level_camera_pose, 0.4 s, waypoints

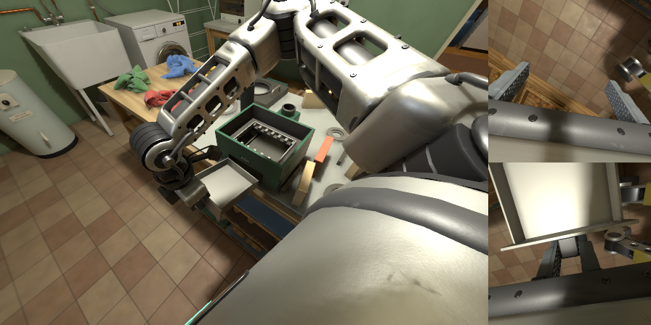R -119 400 210, 7 99 8, 72 0 -69, 24. L -414 184 61, -16 97 20, 91 22 -35, 110. Base. Head -38 50. Camera 473, 0 76 64, 100 0 0
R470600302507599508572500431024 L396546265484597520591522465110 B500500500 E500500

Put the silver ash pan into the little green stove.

R472599305508599509572500431000 L397546265
